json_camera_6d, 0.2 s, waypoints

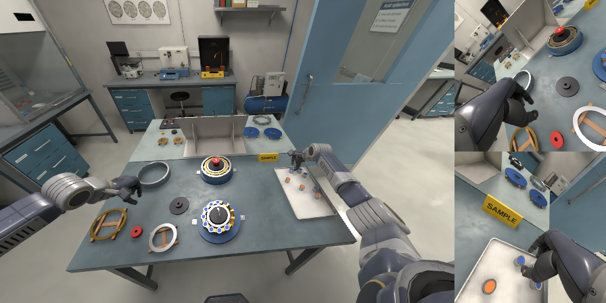R 376 80 855, 0 75 66, 6 -66 75, 19, tips 15 23 124, 15 71 126, 6 44 74, -10 40 66, -21 39 59. L -342 176 573, 0 76 65, -9 65 -75, 6, tips 15 -32 125, 16 -62 125, 6 -44 74, -10 -40 66, -22 -39 60. Base. Camera 681, 0 -76 -66
{"right": {"position": [0.376, 0.080, 0.855], "rotation": [-0.998, -0.035, 0.044, 0.056, -0.657, 0.752], "gripper": 0.019, "thumb": [0.015, 0.023, 0.124], "index": [0.015, 0.071, 0.126], "middle": [0.006, 0.044, 0.074], "ring": [-0.010, 0.040, 0.066], "little": [-0.021, 0.039, 0.059]}, "left": {"position": [-0.342, 0.176, 0.573], "rotation": [0.996, 0.060, -0.071, -0.093, 0.651, -0.754], "gripper": 0.006, "thumb": [0.015, -0.032, 0.125], "index": [0.016, -0.062, 0.125], "middle": [0.006, -0.044, 0.074], "ring": [-0.010, -0.040, 0.066], "little": [-0.022, -0.039, 0.060]}, "base": [0.000, 0.000, 0.000]}

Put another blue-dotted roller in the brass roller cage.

{"right": {"position": [0.374, 0.089, 0.862], "rotation": [-0.998, -0.035, 0.044, 0.056, -0.657, 0.752], "gripper": 0.018, "thumb": [0.015, 0.025, 0.124], "index": [0.015, 0.068, 0.126], "middle": [0.006, 0.044, 0.074], "ring": [-0.010, 0.040, 0.066], "little": [-0.021, 0.039, 0.059]}, "left": {"position": [-0.342, 0.176, 0.573], "rotation": [0.996, 0.060, -0.071, -0.093, 0.650, -0.754], "gripper": 0.005, "thumb": [0.015, -0.032, 0.124], "index": [0.015, -0.061, 0.125], "middle": [0.006, -0.044, 0.074], "ring": [-0.010, -0.040, 0.066], "little": [-0.022, -0.039, 0.060]}, "base": [0.000, 0.000, 0.000]}
